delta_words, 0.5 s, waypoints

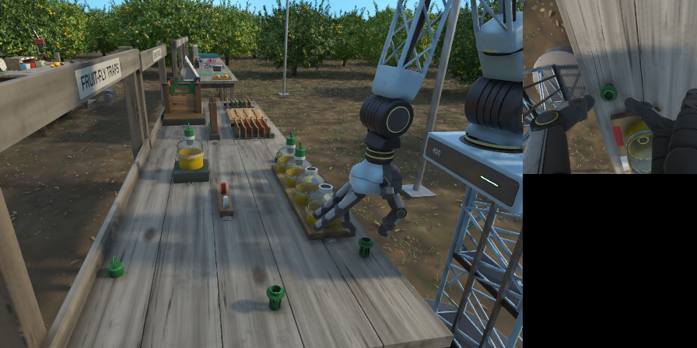R 266 433 702, 0 100 0, -100 0 10, 52, tips 0 -39 176, 30 124 158, 0 37 178, -30 121 160. Base. Camera 518, 1 39 92, 100 -1 0

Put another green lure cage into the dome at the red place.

R right 1 down 18 away 1 tipaway 0 open 1t500500500i500501499m500499500r500504496 B500500500
